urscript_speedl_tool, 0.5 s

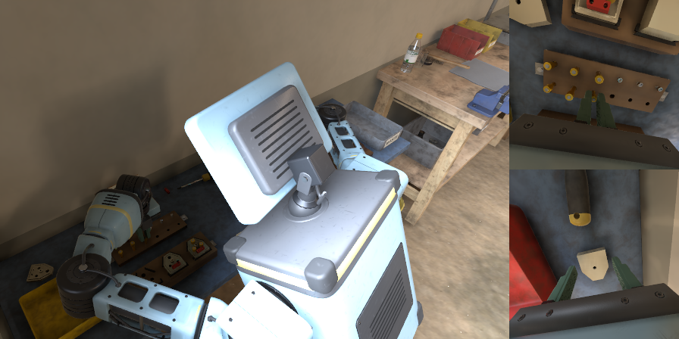R 10 931 1072, 0 100 0, -66 0 75, 64. L -272 924 670, 0 100 0, 74 0 67, 10. Base. Camera 973, 5 68 73, 100 -7 0

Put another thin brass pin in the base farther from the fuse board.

speedl(in_tool([0.000, 0.000, 0.000, 0.00, 0.00, 0.00]), a=5) # right
rq_move(106) # right
speedl(in_tool([-0.015, 0.000, -0.067, 0.00, 0.00, 0.00]), a=5) # left
rq_move(255) # left
set_base([0.000, 0.000, 0.000])
